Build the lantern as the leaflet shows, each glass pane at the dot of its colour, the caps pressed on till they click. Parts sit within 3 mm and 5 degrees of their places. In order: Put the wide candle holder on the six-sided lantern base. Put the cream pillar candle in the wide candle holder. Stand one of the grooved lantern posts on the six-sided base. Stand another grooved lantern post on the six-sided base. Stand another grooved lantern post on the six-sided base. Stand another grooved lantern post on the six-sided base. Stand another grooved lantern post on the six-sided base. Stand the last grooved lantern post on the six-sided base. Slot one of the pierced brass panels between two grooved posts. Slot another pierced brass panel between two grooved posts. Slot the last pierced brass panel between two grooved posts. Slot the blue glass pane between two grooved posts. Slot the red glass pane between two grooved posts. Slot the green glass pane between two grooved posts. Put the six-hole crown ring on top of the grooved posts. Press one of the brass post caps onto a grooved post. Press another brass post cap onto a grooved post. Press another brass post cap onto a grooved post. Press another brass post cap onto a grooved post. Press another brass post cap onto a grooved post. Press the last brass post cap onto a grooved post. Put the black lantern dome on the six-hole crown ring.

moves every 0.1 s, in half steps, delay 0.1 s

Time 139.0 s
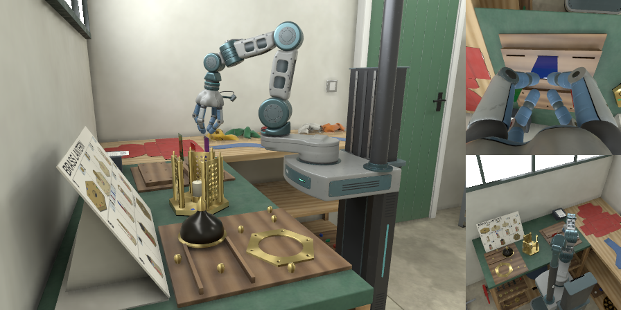C515 R473557582484598508459501409026t500478657i523500657m500523658r478500658e549472555

hold
R500500500
hold
R500508500
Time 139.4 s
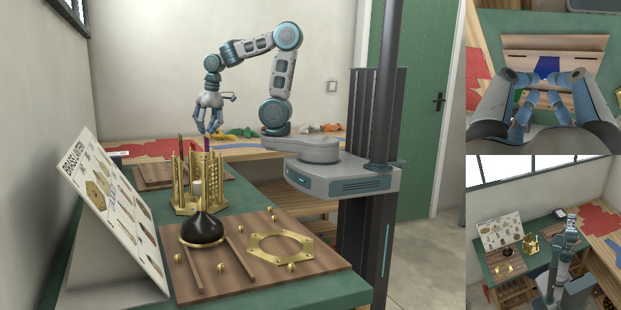C515 R473557582483598509459501409026t500478657i523500657m500523658r478500658e549472555

R500518500502500501500
R500532500
R500544500t500501500i499500500m500498500r501500500
R500544500t500504500i495500500m500494500r505500500
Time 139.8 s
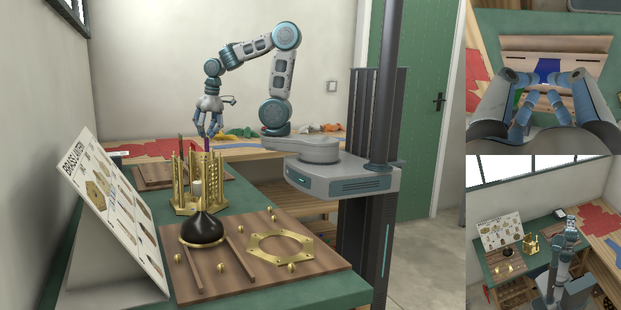C515 R473563582483598510459502409026t500478657i522500657m500522658r478500658e547472556

R500534500t500504500
R500520500t500505500i495500500m500494500r505500500
R502510501t500505500i495500500m500494500r505500500
Rt500505500i495500500m500494500r505500500
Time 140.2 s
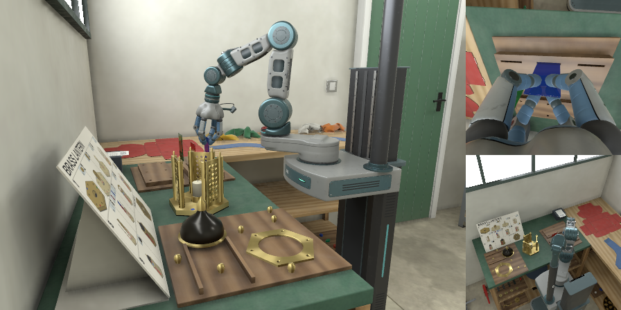C515 R473568582483598510459502409015t500483657i517500657m500516658r483500658e545471556

Rt500505500i495500500m500494500r505500500
Rt500505500i499500500m500499499r506500500
Rt500506497i491500495m500489494r510500495
Rt500515490i476500484m500474483r524500484
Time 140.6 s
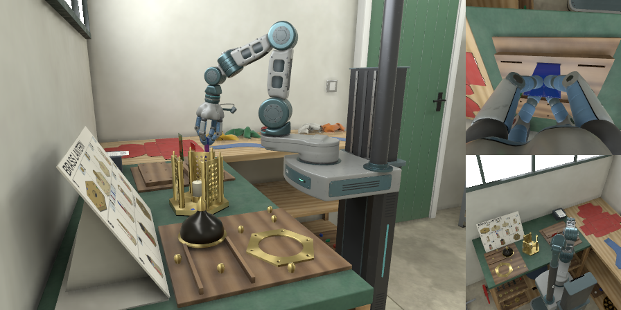C515 R473568583483598510459502409008t500487658i515500658m500513658r487500659e545471556

R500492500t500523483i464500473m500463471r535500471
R500480500t500524483i464500472m500462470r536500470
R498464499t500523484i465500473r535500471
R498452499t500522485r535500472
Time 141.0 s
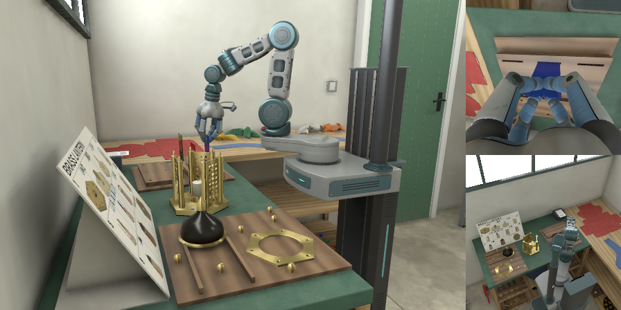C515 R473565583483598510459502409002t500489656i511500656m500510657r489500656e546472556

R500436494501498498500
R501420485501496498500
R499414466500490500500
R497416446500486500500
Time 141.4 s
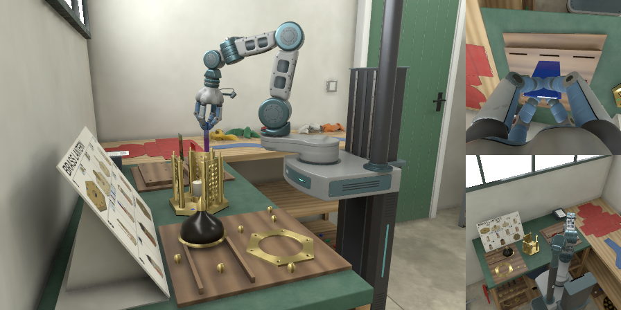C515 R473548579483598510462502407002t500489656i511500656m500510657r489500656e552473553

R497424429501480498500
R498436415499474497500
R498448402499470497500
R497458398499470497500
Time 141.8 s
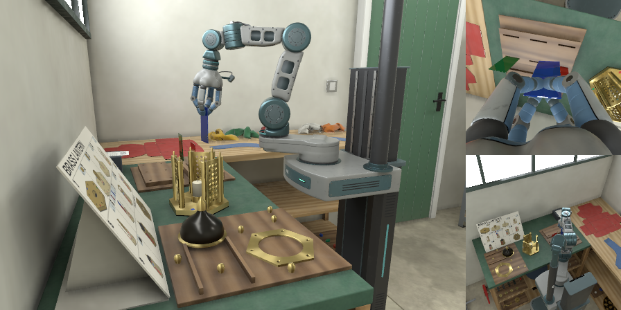C515 R472534562482598507479503402002t500489656i511500656m500510657r489500656e555474550

R497464393500468500500
R499468394500466500500
R499472394499466497500
R499478392499466497500
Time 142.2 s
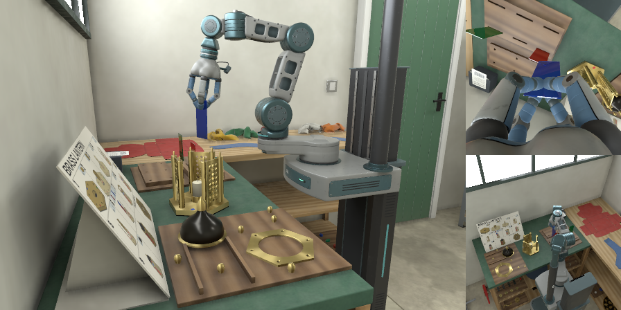C515 R472528542481598503500503400002t500489656i511500656m500510657r489500656e555474547

R497482391501466498500
R500482390500466500500
R498484389500468500500
R499488394498468499500
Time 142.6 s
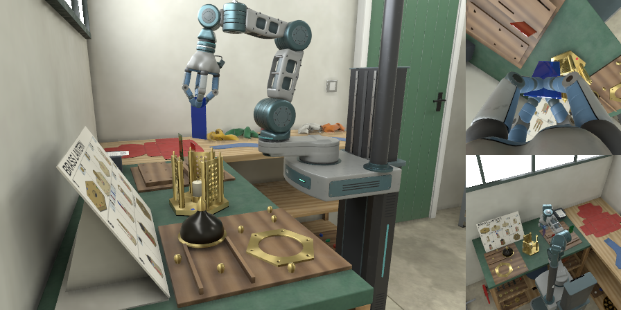C515 R472524519482598499524503403002t500489656i511500656m500510657r489500656e550473541

R499490392499468497500
R499492392500470500500
R498496389500472500500
R498500389500472500500
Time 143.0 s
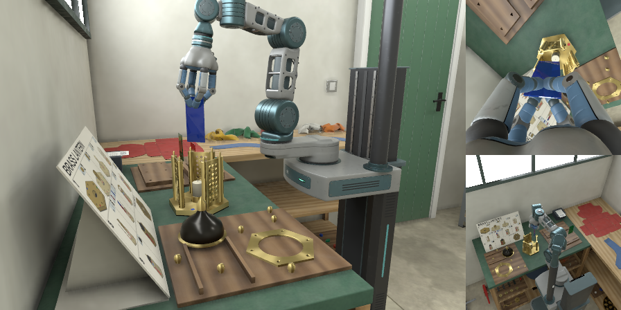C515 R471523492484599495548503412002t500489656i511500656m500510657r489500656e542472530

R497504404498476499500
R498506419497480501500
R499510447497488501500
R500512475
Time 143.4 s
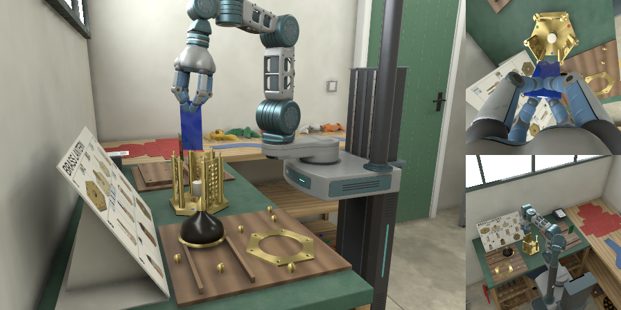C515 R471525476485599493560503420002t500489656i511500656m500510657r489500656e537471525

R500508494498498499500
R500502500
Ri466501474r535501471
hold
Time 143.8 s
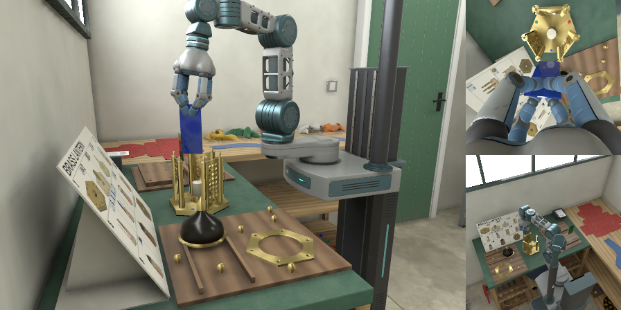C515 R471526474485599492561502421002t500489656i511500656m500510657r489500656e535471525

hold
hold
R497506501
R496512501499502502500
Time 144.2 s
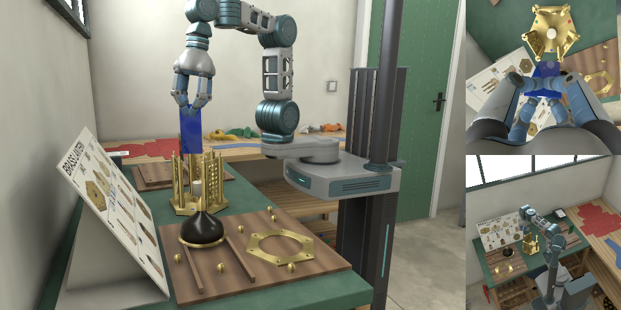C515 R471527474485599492561502421002t500489656i511500656m500510657r489500656e535471525

R497520501e495500509
R500522500
R499516502
hold
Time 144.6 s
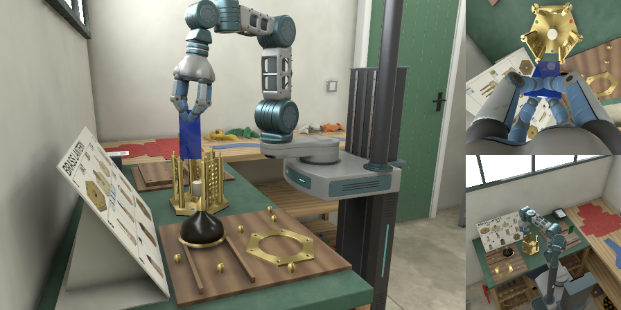C515 R470531474485598492560503420002t500489656i511500656m500510657r489500656e535471526

hold
hold
R501500498
R503500497501500498500
hold
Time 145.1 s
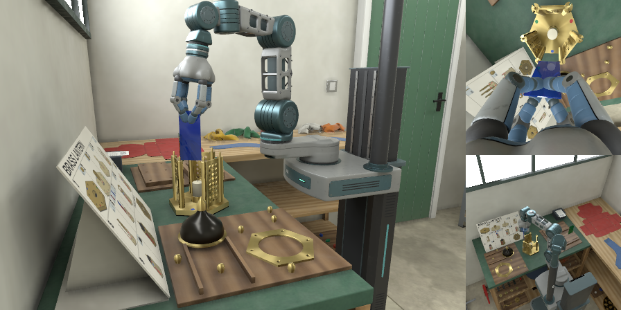C515 R470531474485598491560502420002t500489656i511500656m500510657r489500656e535471526

hold
R500500500
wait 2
R500502500
R498504499i466501474r536501470
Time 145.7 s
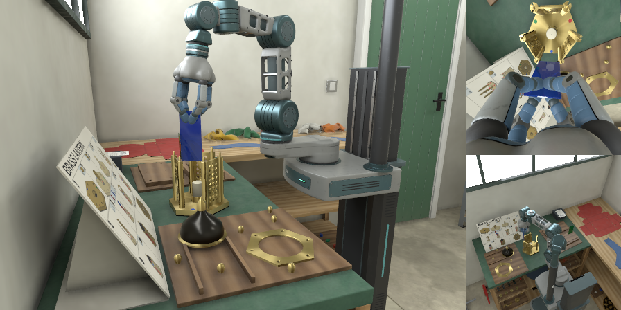C515 R471531474485599492560502420002t500489656i511500656m500510657r489500656e534471526

R498508499
R499510502
R502510501
R500508500
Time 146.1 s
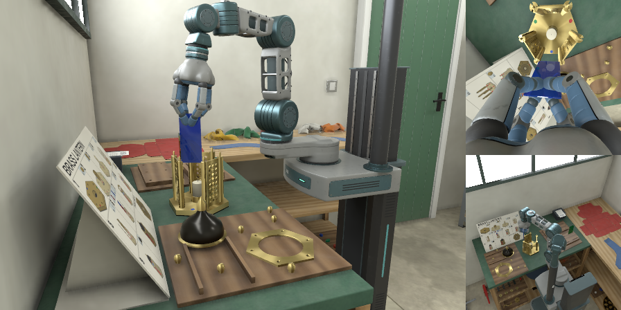C515 R470533474485599492560502420002t500489656i511500656m500510657r489500656e534471526

R500504500
hold
hold
R500512500
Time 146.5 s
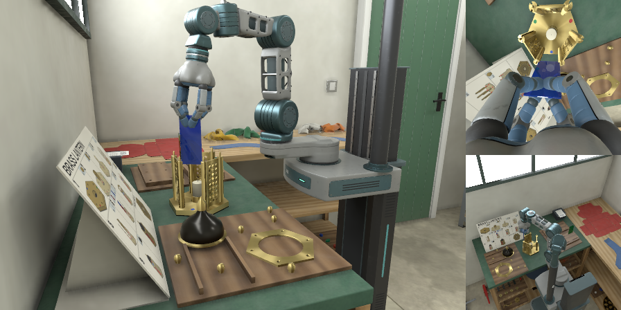C515 R470534474485599492560502420002t500489656i511500656m500510657r489500656e534471526

R500526500
R500544500i466501474m501463470r536501470
R500560500i466501475m501463470r536501470
R500568500i466501475m501463470r536501470
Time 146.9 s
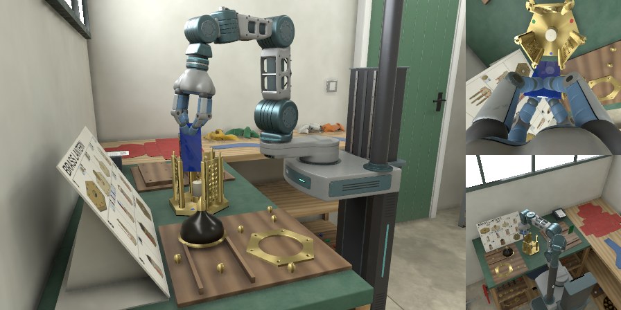C515 R470543474485599492560502420002t500489656i511500656m500510657r489500656e533471526

R500568500i466501475m501463470r536501470
R500568500499500502500i466501474m501463470r536501470
R502568501i466501474m501463470r536501470
R502558501i466501474m501463470r536501470
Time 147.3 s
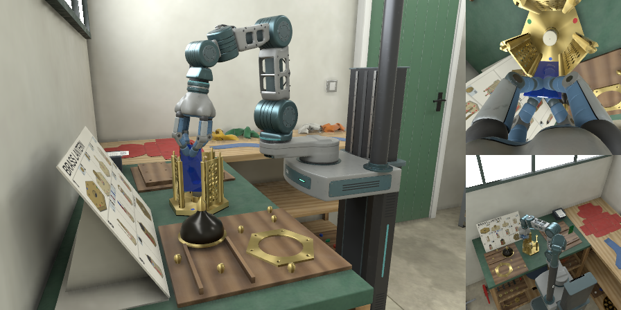C515 R470556474485599492560503420002t500489656i511500656m500510657r489500656e532472525

R499546502t500521486i466501475m501463470r536501470
R499532502i466501475m501463470r536501470
R500522500i466501474m501463470r536501470
R500516500i466501474m501463470r536501470
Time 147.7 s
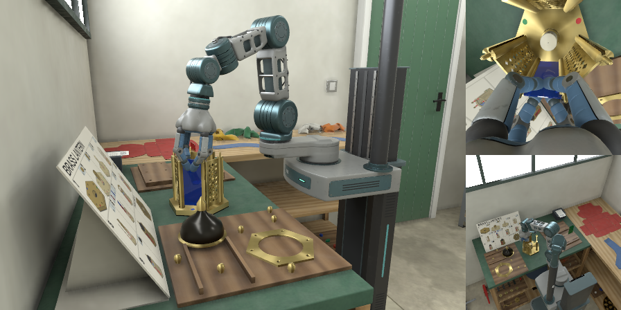C515 R470566474485599492560503420002t500489656i511500656m500510657r489500656e529472523

R500514500i466501474m501463470r536501470
R500508500i467501474m501463470r536501470
Ri467501475m501463470r536501470
Ri467501475m501463470r536501470
Ri467501475m501463470r536501470
R500500500500500500500i467501475m501463470r536501470
Ri467501475m501463470r536501470
Ri467501475m501463470r536501470
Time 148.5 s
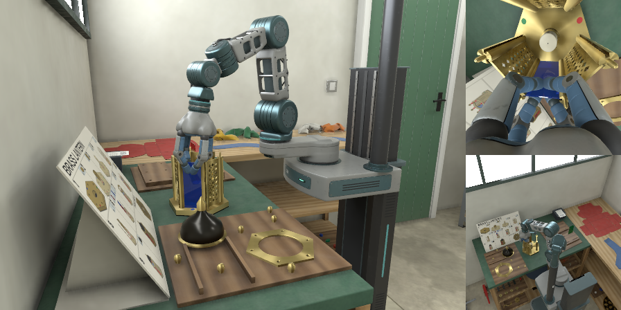C515 R470567474485598492560503420002t500489656i511500656m500510657r489500656e529472523

Ri467501475m501463470r536501470
Rt500518488i471501479m501468475r532501475
Rt500508496i487501493m500485492r515501492
Rt500499500i501500500m500501500r499500500
Rt500497500i503500500m500503500r497500500
Rt500496500i504500500m500504500r496500500
Rt500494500i506500500m500507499r493500499
Rt500493501i507500501m500508500r493500500
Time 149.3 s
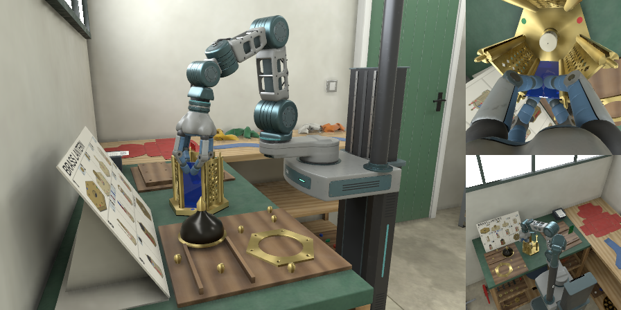C515 R470567474485598492560503420011t500485656i515500656m500514657r485500657e529472523

Rt500496501m500505500
Ri502500501r498500501
R500492500
R500482500
